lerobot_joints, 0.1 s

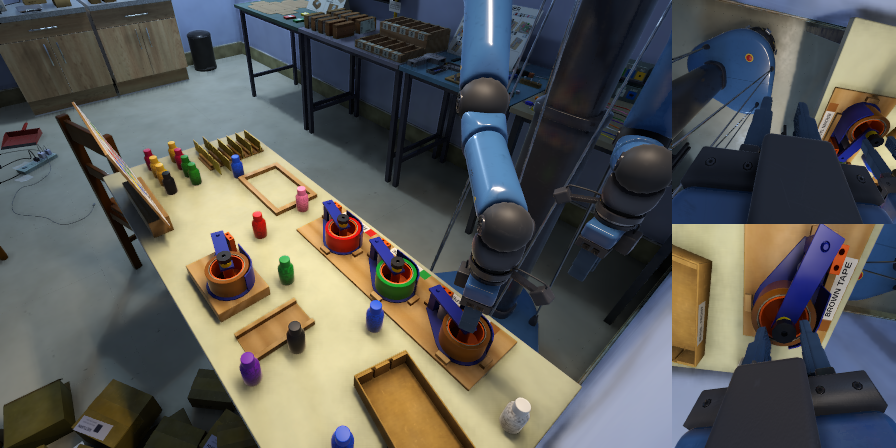R joints -44 38 48 0 -86 113, 487 182 92, 0 0 -100, -93 -37 0, 38. L joints 14 -23 136 0 -113 76, 274 265 151, 0 0 -100, 100 0 0, 29. Torso joints 779. Base. Camera 952 359 694, -47 -59 -66, -79 62 0
{"right_j1.pos": -44.2, "right_j2.pos": 38.5, "right_j3.pos": 47.7, "right_j4.pos": 0.2, "right_j5.pos": -86.1, "right_j6.pos": 112.7, "right_grip.pos": 40, "left_j1.pos": 14.2, "left_j2.pos": -23.1, "left_j3.pos": 135.7, "left_j4.pos": 0.0, "left_j5.pos": -112.6, "left_j6.pos": 75.8, "left_grip.pos": 31, "t1.pos": 779.0, "forward.pos": 0.0, "left.pos": 0.0, "turn_left.pos": 0.0}

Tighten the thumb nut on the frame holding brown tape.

{"right_j1.pos": -44.2, "right_j2.pos": 37.5, "right_j3.pos": 56.0, "right_j4.pos": 0.2, "right_j5.pos": -93.5, "right_j6.pos": 112.7, "right_grip.pos": 40, "left_j1.pos": 14.3, "left_j2.pos": -23.1, "left_j3.pos": 135.7, "left_j4.pos": 0.0, "left_j5.pos": -112.5, "left_j6.pos": 75.8, "left_grip.pos": 31, "t1.pos": 779.1, "forward.pos": -0.1, "left.pos": 0.1, "turn_left.pos": 0.0}
